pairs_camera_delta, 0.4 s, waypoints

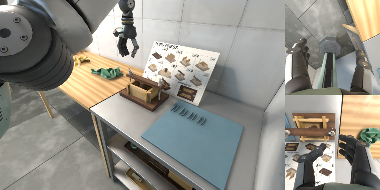R -74 -230 776, -1 83 56, -83 -32 46, 34, tips 0 -26 145, 23 25 147, 0 25 147, -23 25 147. L -500 -79 649, -1 83 55, 97 -12 19, 126, tips 0 76 145, 23 -74 147, 0 -74 147, -23 -74 147. Base. Camera 483, 0 -83 -55

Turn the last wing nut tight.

R: position x=+0 y=-21 z=-14 rotation rx=-0.1 ry=+0.1 rz=-0.1 grip=+11 thumb thumb_x=+0 thumb_y=-6 thumb_z=+0 index index_x=+0 index_y=+5 index_z=+0 middle middle_x=+0 middle_y=+5 middle_z=+0 ring ring_x=+0 ring_y=+5 ring_z=+0 | L: position x=+0 y=+0 z=+0 rotation rx=+0.1 ry=+0.0 rz=+0.0 | base forward=+0 left=+0 turn_left=+0.0
